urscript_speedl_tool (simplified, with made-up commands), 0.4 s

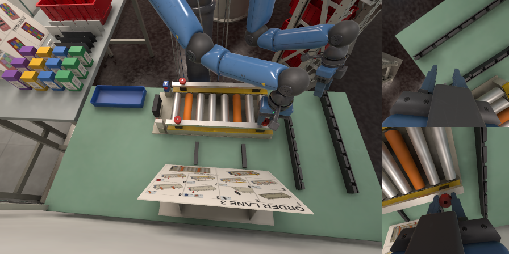R 244 600 305, 0 100 0, 98 0 -19, 29. L 493 601 442, 21 95 -23, -75 0 -66, 41. Base. Camera 730, -6 90 43, 100 6 0

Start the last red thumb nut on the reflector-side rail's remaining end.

right: speedl(in_tool([-0.001, 0.000, 0.018, 0.00, 0.00, 0.00]), a=5)
right: rq_move(204)
left: speedl(in_tool([0.000, 0.000, 0.000, 0.00, 0.00, 0.00]), a=5)
left: rq_move(145)
set_base([0.000, 0.000, 0.000])
